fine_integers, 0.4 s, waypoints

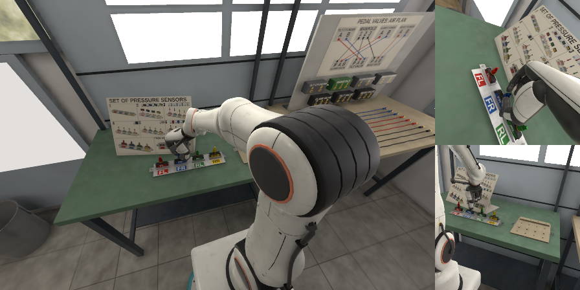R 561 159 917, 0 0 -100, 82 57 0, 7, tips 25 46 154, 25 87 157, 9 62 105, -14 58 93, -30 56 84. Base. Camera 19 132 1492, 68 -21 -70, -30 -95 0
56088,15897,91749,14552,27830,-59,660,2454,4634,15417,2527,8669,15677,922,6179,10547,-1383,5751,9342,-3004,5567,8435,0,0,0

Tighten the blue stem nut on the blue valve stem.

56164,16018,91709,8460,30290,76,626,2461,4643,15416,2464,8608,15658,917,6192,10573,-1387,5754,9342,-3044,5559,8456,4,11,5
